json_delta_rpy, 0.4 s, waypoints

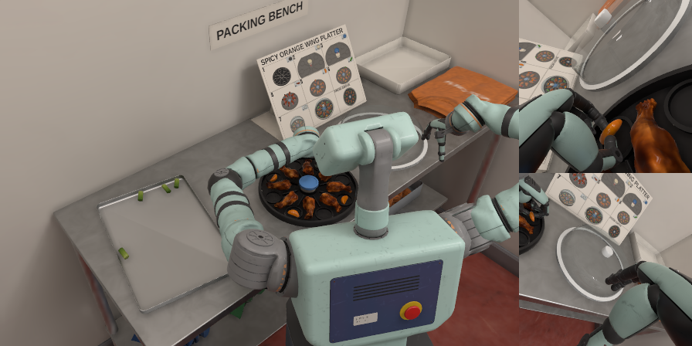R 423 -332 191, 0 0 -100, 100 0 0, 81, tips 13 -10 103, 18 89 104, 3 90 105. L 616 -79 15, 8 -6 -99, -79 61 -10, 2, tips 14 -28 91, 15 -46 92, 6 -37 56. Base. Camera -511 337 1024, 74 -14 -66, -20 -98 -1

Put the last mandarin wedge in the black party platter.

{"right": {"position": {"x": -0.2, "y": 0.0, "z": 0.1}}, "left": {"position": {"x": -0.8, "y": 0.3, "z": -5.0}, "rotation": {"roll": 0.0, "pitch": -0.1, "yaw": 0.0}, "grip": 0.04, "thumb": {"thumb_x": 0.0, "thumb_y": 1.7, "thumb_z": -0.1}, "index": {"index_x": -0.1, "index_y": -1.8, "index_z": 0.1}, "middle": {"middle_x": 0.0, "middle_y": 0.0, "middle_z": -0.4}}}
